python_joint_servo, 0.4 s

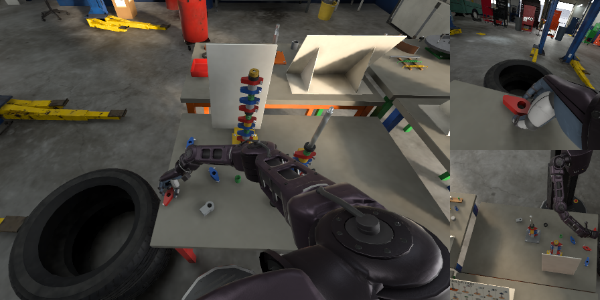R joints 53 20 -88 50 124 -41 -43, 491 6 733, -39 31 -87, 62 78 0, 21, tips 13 15 104, 13 61 105, 6 37 62, -8 34 55, -18 33 50. Torso joints 690. Base. Head -28 52. Camera 118 -37 1404, 54 -29 -79, -47 -88 0
arm.servo_j([0.922, 0.341, -1.527, 0.874, 2.156, -0.716, -0.752])
arm.gripper.move(0.021)
arm.move_thumb(0.013, 0.015, 0.104)
arm.move_index(0.013, 0.061, 0.105)
arm.move_middle(0.006, 0.037, 0.062)
arm.move_ring(-0.008, 0.034, 0.055)
arm.move_little(-0.018, 0.033, 0.050)
torso.move(0.690)
base.move(0.000, 0.000, 0.000)
head.move(-0.489, 0.908)

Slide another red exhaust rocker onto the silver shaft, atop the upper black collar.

arm.gripper.move(0.015)
arm.move_thumb(0.013, 0.019, 0.104)
arm.move_index(0.013, 0.058, 0.105)
arm.move_little(-0.017, 0.033, 0.050)
head.move(-0.488, 0.908)
